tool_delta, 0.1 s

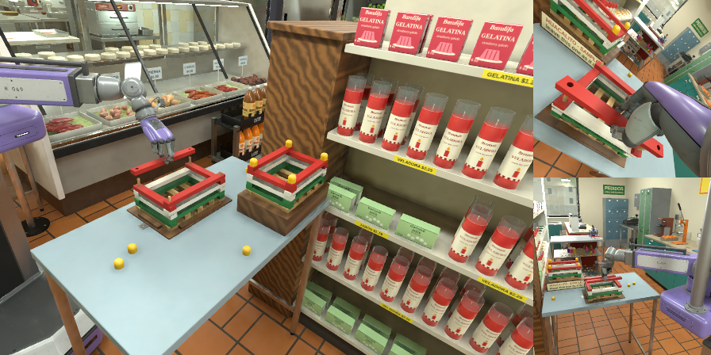R -288 500 932, 0 100 -1, 80 -1 -60, 19, tips 16 29 122, 24 63 123, 6 64 123, -8 29 65, -17 31 57. Base. Camera 656, 5 50 86, 100 -9 0

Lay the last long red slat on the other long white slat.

R500501504500500500486t503518494i499491498m499493497r500500499l501499501 B500500500
